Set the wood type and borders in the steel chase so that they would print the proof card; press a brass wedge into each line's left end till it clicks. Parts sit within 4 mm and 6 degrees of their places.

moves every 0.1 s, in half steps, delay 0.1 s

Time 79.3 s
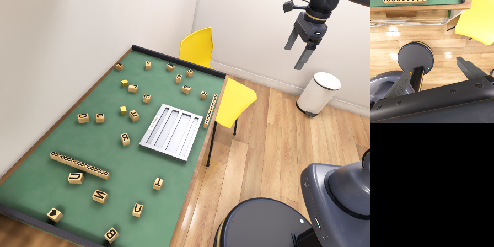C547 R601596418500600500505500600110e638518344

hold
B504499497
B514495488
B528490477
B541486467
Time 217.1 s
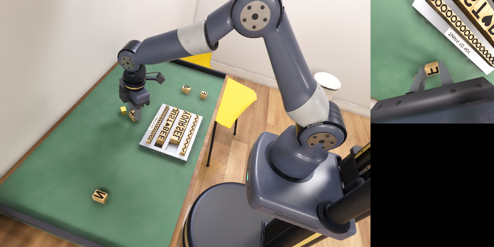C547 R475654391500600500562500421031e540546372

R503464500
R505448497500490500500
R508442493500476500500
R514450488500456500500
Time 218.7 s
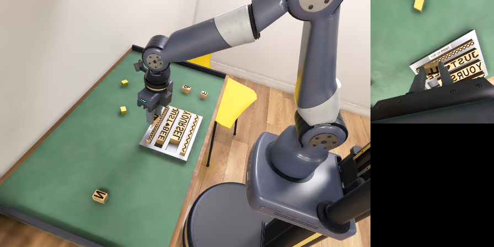C547 R493640375500600500544500590031e558530362

R534498473498404499500
R533498475500404500500
R534498473500402500500
R534500473500404500500
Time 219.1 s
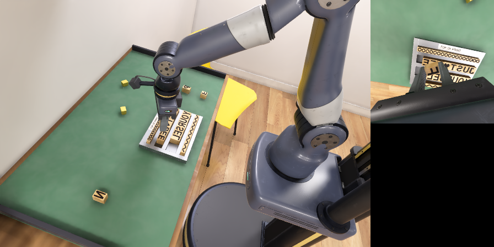C547 R500640369500600500473500596031e563527359

R534502473499404502500
R534512473500406500500
R530522475500412500500
R524524483498434499500
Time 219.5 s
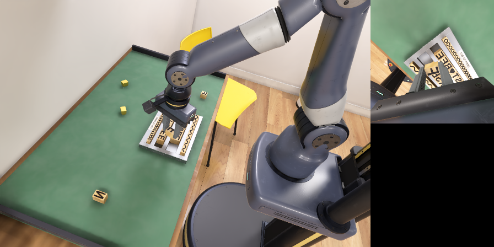C547 R507642363500600500417500555031e567524357

R515520491498460499500
R508512496500482500500
hold
hold
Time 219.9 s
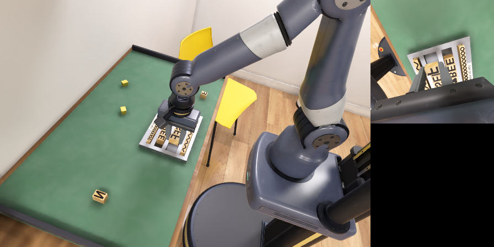C547 R509646361500600500405500531031e566525356

R500498500499500502500
hold
hold
R500510503
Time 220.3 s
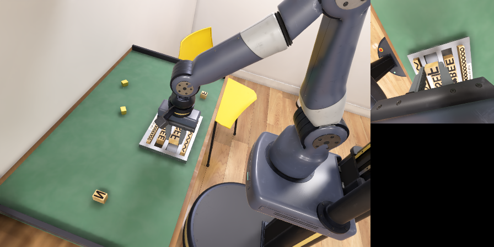C547 R509646360500600500405500531031e566525356

R502520504
R502522504
R502520501
R503516502
